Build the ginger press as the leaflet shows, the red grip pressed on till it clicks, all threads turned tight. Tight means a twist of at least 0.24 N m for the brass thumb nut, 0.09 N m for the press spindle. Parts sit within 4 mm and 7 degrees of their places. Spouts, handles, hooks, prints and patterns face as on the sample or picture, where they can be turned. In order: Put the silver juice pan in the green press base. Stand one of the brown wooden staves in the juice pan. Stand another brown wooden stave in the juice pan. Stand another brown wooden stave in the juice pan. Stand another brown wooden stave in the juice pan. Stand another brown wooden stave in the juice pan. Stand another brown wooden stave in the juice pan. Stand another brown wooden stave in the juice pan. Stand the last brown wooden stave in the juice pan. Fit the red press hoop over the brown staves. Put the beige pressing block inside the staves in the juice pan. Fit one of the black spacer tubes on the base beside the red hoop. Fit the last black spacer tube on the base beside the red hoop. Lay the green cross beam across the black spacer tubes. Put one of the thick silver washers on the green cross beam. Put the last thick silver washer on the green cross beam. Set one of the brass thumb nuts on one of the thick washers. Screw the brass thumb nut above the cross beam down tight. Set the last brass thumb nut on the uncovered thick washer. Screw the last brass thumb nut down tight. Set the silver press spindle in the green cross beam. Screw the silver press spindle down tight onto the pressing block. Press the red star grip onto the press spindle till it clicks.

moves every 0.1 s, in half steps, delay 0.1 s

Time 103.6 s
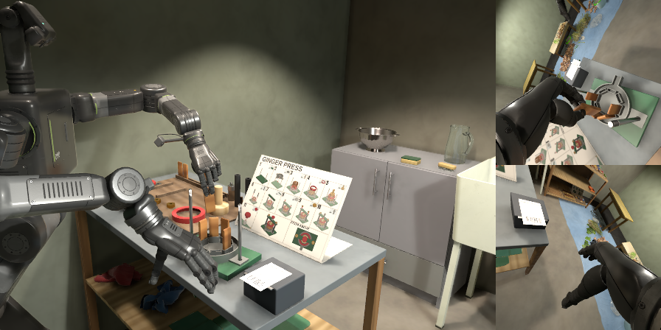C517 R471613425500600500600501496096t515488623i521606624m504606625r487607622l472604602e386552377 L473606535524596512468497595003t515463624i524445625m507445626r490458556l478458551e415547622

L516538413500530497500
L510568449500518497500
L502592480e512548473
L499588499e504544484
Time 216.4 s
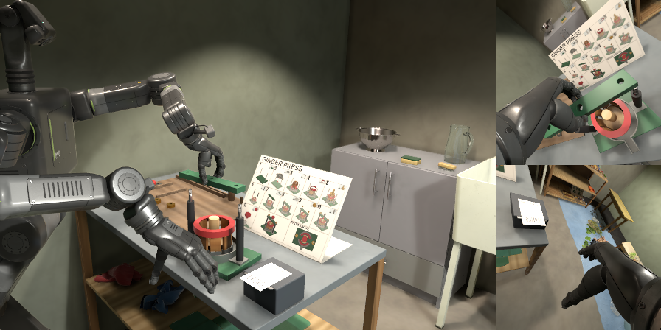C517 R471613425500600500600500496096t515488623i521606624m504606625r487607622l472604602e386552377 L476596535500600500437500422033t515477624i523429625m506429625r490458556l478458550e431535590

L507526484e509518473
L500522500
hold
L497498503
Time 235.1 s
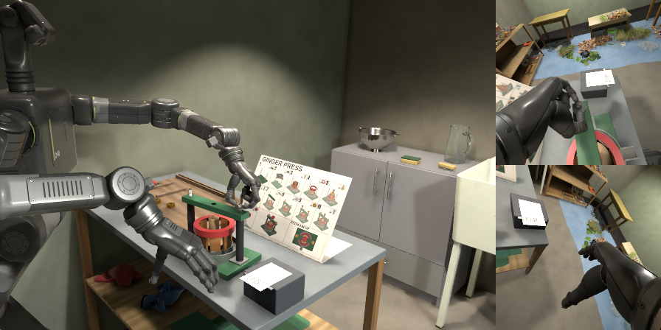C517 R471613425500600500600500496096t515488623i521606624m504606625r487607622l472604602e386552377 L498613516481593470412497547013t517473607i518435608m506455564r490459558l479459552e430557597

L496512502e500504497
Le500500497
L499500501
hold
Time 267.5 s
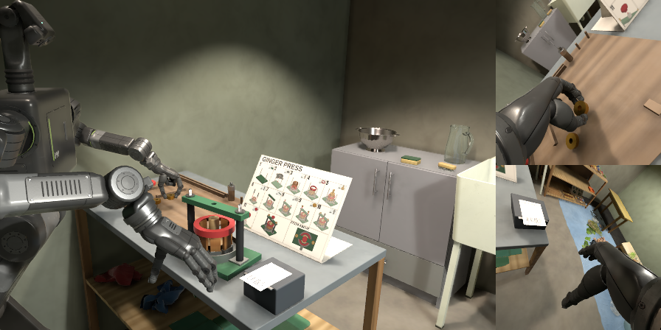C517 R471613425500600500600500496096t515488623i521606624m504606625r487607622l472604602e386552377 L426642625500600500409500459026t515474624i524434625m506433625r490460560l479460554e329583639

L552442422500492500500t502479494i498510498m499511496l500499498e587558490
L555450420500492500500r500499498e597580471
L559452412499492501500l500499499
L567442401500490500500
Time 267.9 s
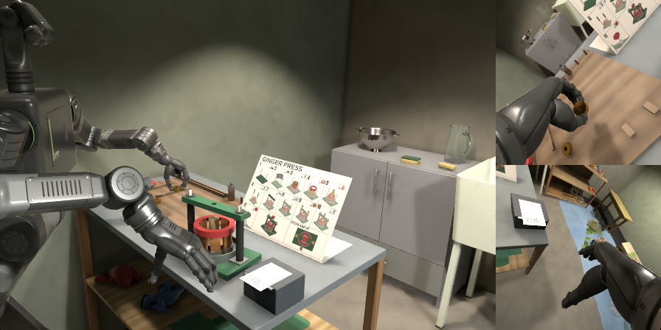C517 R471613425500600500600500496096t515488623i521606624m504606625r487607622l472604602e386552377 L436630610500600500411500455025t515474624i523434625m506433625r490459557l478459552e346592638

L573438392500490500500t501479494i499510497r499499499
L574436388500490500500
L569440399500490500500
L560448408500492500500e635476446
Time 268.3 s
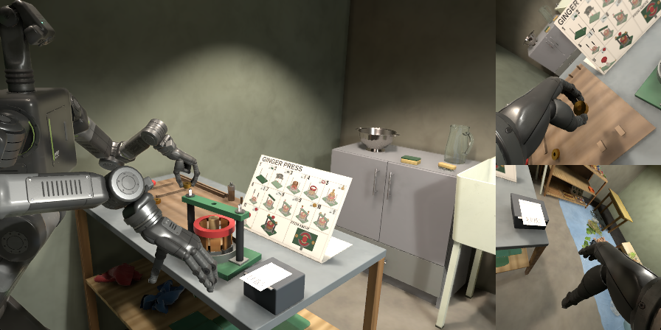C517 R471613425500600500600500496096t515488623i521606624m504606625r487607622l472604602e386552377 L451617587500600500415500448025t515474624i524435625m506433625r490458556l478458551e383606619

L555456417499492499500e623416493
L559460412499490499500e626378504
L567464401499488499500e628378470
L574472388499488501500e620402429
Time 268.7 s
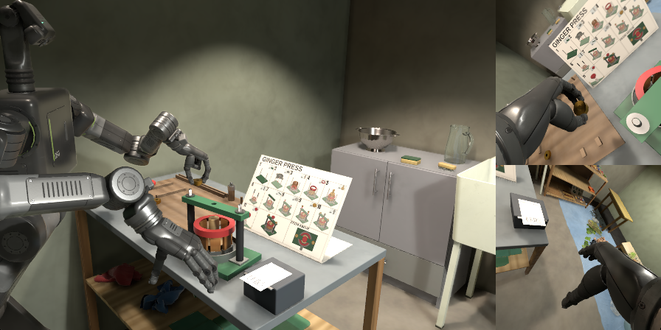C517 R471613425500600500600500496096t515488623i521606624m504606625r487607622l472604602e386552377 L462609571500600500418500443025t515474624i524435625m506433625r489458556l478458551e402593618

L577476382499488501500e604430403
L577480379497490500500e588436391
L574480382499490499500e577422388
L574478382499490499500e565404385
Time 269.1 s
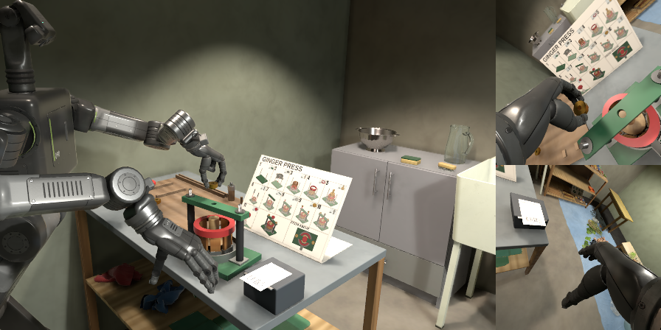C517 R471613425500600500600500496096t515488623i521606624m504606625r487607622l472604602e386552377 L477605548499600500423499437025t515474624i524435625m506433625r489458556l478458551e424577601

L572480387499488499500e552400376
L568484394499490499500e533426373
L557490408499490499500e517446378
L540500435e505468411
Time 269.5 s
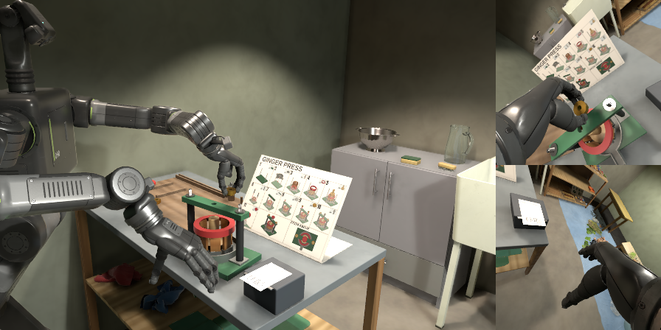C517 R471613425500600500600500496096t515488623i521606624m504606625r487607622l472604602e386552377 L492601525499600501428500431025t515474624i524435625m506433625r489458556l478458551e435559577

L520504467e502480449
L507506490499500499500e498492482
hold
L497498503499500499500
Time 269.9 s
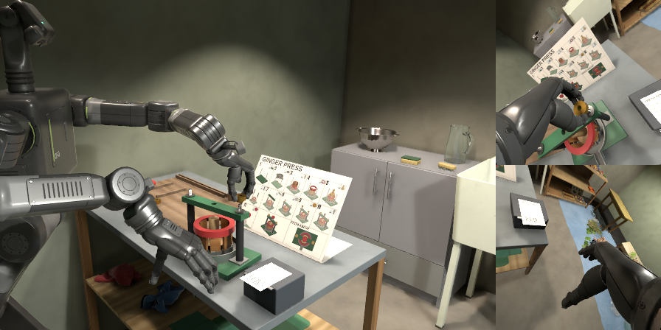C517 R471613425500600500600500496096t515488623i521606624m504606625r487607622l472604602e386552377 L498602516499600501430500429025t515474624i524435625m506433625r489458556l478458551e436554564

hold
hold
hold
hold
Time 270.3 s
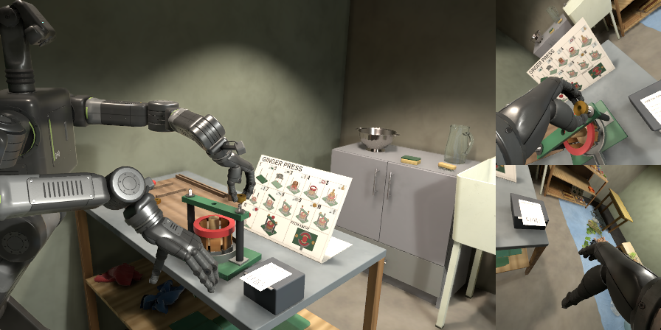C517 R471613425500600500600500496096t515488623i521606624m504606625r487607622l472604602e386552377 L498602516500600500430500429025t515474624i524435625m506433625r489458556l478458551e436554564

L496496504
hold
L494496503
hold
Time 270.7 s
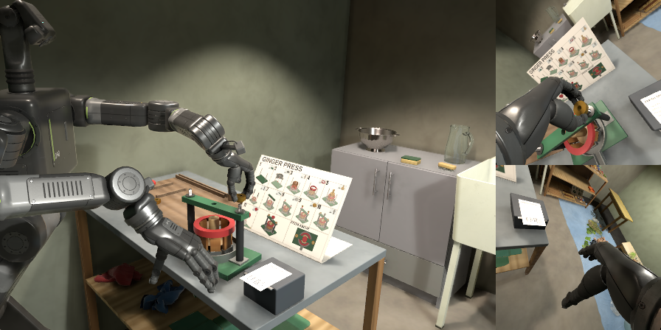C517 R471613425500600500600500496096t515488623i521606624m504606625r487607622l472604602e386552377 L498602516500600500430500429025t515474624i524435625m506433625r489458556l478458551e436554565

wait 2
L497500503
L499502504
L499508504500500497500
L499510504t500479494r500499500
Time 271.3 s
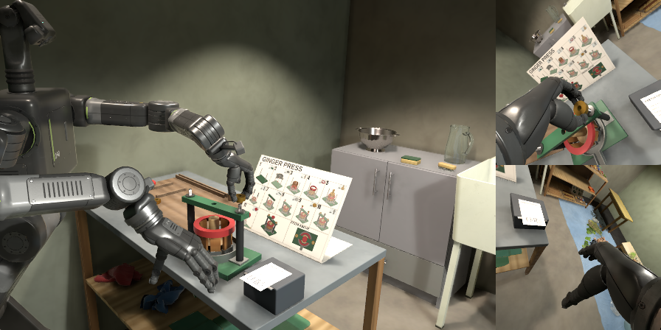C517 R471613425500600500600500496096t515488623i521606624m504606625r487607622l472604602e386552377 L498603516500600500430500429025t515474624i524435625m506433625r489458556l478458551e436554565

L497512503
L497510503
L499510501
L499506501
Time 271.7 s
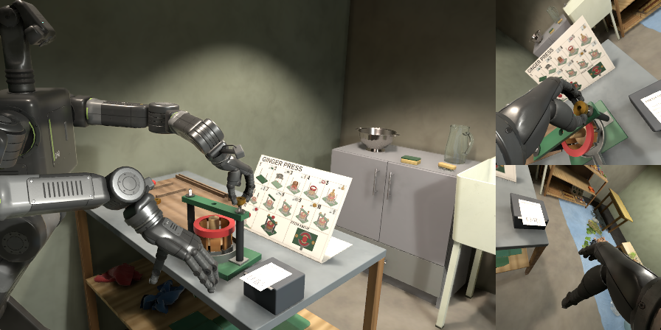C517 R471613425500600500600500496096t515488623i521606624m504606625r487607622l472604602e386552377 L498605516501600500430501429025t514474624i524435625m506433625r490457556l478458551e436556565

L497502503
hold
hold
hold
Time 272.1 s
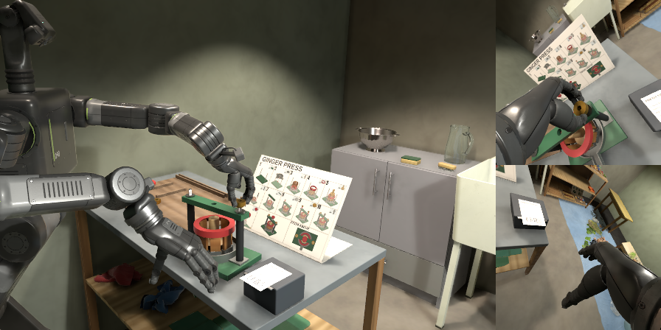C517 R471613425500600500600500496096t515488623i521606624m504606625r487607622l472604602e386552377 L498606516501600500430501429025t514474624i524435625m506433625r490457556l478458551e435556565

L497502503
L497506503
L497510503
L499508501500506500500
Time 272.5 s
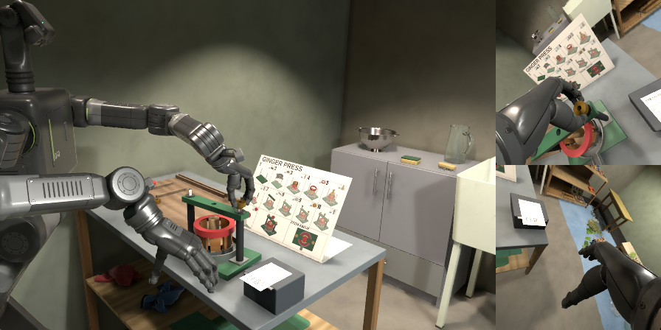C517 R471613425500600500600500496096t515488623i521606624m504606625r487607622l472604602e386552377 L498607516501600500430501429025t514474624i524435625m506433625r490457556l478458551e435557565

L497504503500534500500
L497504503500568500500
L499504504500588500500e495496586
L499504504499592501500
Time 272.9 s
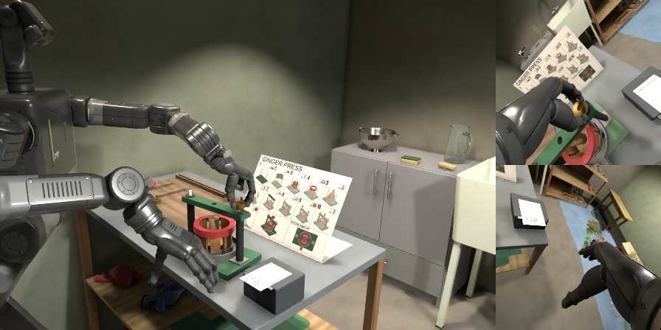C517 R471613425500600500600500496096t515488623i521606624m504606625r487607622l472604602e386552377 L498608516501600500412501452025t515474624i524435625m505434625r490457556l478458551e435557572

L500504503499592501500
L500504503500594500500e485504571
L499504501499594499500
L499504501499594499500
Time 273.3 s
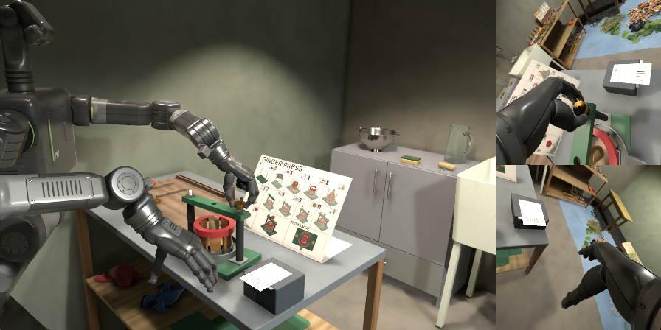C517 R471613425500600500600500496096t515488623i521606624m504606625r487607622l472604602e386552377 L498608516500600499401500513025t515474624i524435625m505434625r490457556l478458551e433557587

L500504503499592501500
L500504503500590500500
L501504501499586499500
L501504501499586499500
